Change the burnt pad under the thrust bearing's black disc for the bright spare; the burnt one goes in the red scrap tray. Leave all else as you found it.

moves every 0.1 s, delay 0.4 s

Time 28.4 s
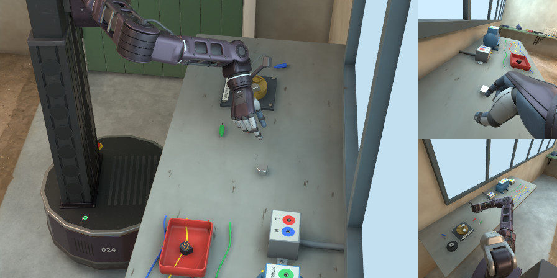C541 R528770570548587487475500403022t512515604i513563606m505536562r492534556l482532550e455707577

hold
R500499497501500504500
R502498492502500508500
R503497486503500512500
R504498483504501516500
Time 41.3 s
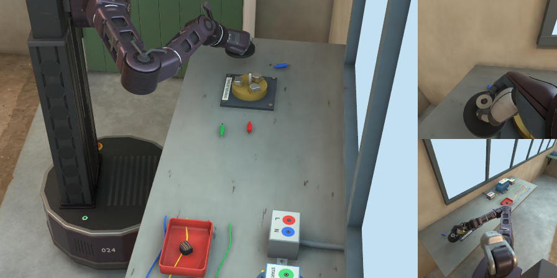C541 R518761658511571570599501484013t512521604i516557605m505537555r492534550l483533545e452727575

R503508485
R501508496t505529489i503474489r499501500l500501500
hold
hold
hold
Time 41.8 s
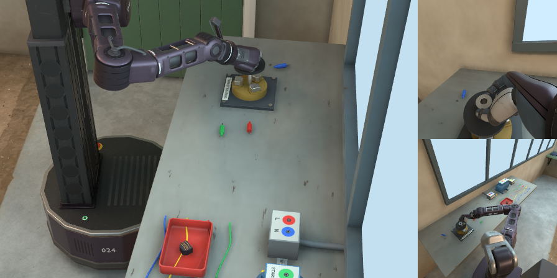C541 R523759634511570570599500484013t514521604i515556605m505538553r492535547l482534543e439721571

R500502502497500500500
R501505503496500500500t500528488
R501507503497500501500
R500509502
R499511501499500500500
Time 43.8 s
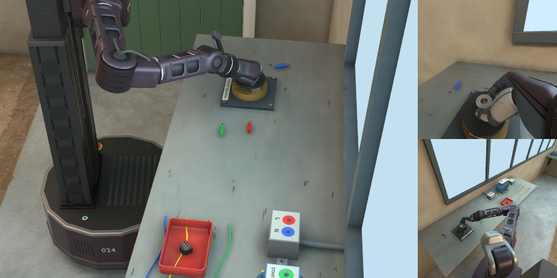C541 R524769633511573567599500484015t514520604i512557605m505538553r491536547l482535543e441724572

Ri500501500m500500505r500499505l501498504
R500495498t499501500m500500505r500499504l500500503
R498488491r500499504
R494480484t499494500i500506500r500500502l500500501
R488472479m500500501r500500502l500500501
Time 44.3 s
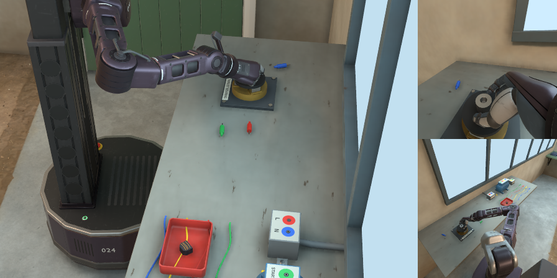C541 R524770633511574567599500484027t514512604i513566605m505537557r491535550l482534545e441724571

R483469478r500500501
R481470480
R483476484
R488483489
R493490494
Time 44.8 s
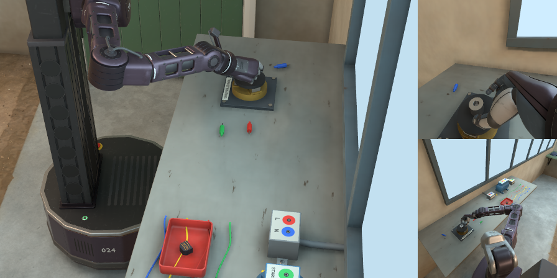C541 R522762627511574567599500484032t512509604i512570605m505537562r491534555l482534549e435720570

hold
R500498501
hold
R500500501
hold
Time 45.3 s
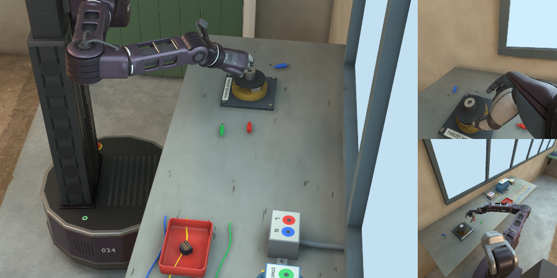C541 R514752619511574567599500484035t512507604i513572605m505537562r491534555l481534549e424716569

hold
hold
hold
hold
hold
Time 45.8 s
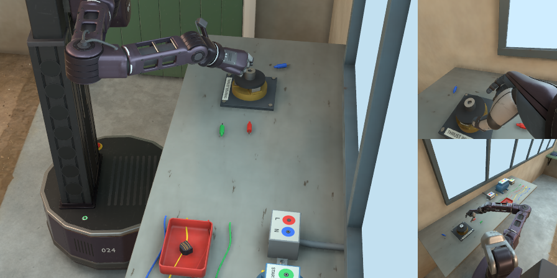C541 R514751619511573567599500484035t512507604i513572605m505537562r491534555l481534549e424716569

hold
hold
hold
hold
hold
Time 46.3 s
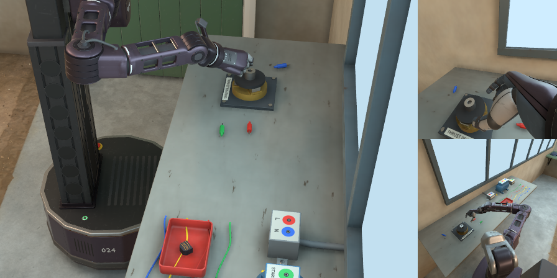C541 R514751619511573567599500484035t512507604i513572605m505537562r491534555l481534549e424716569

done
